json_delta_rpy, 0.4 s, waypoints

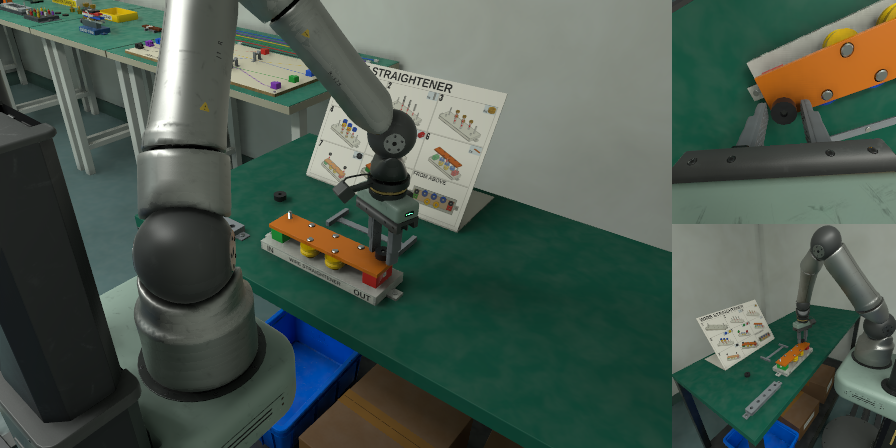R 415 -30 74, 0 0 -100, 28 96 0, 38. Base. Camera -244 -451 627, 66 53 -54, 63 -77 1

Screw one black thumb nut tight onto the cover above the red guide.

{"arm": {"position": {"x": -0.1, "y": 0.0, "z": 0.0}, "rotation": {"roll": 0.0, "pitch": 0.0, "yaw": 6.8}}}
